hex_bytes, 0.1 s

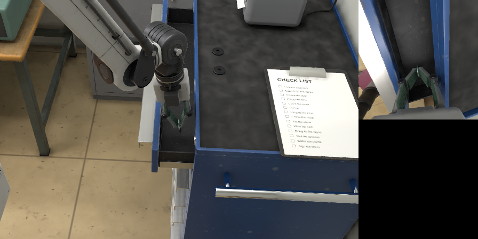R 47 797 716, 18 98 -1, 98 -18 -1, 2. Camera 1708, 4 74 67, 100 -6 0

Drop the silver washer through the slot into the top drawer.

80680183E7ED809802DD1
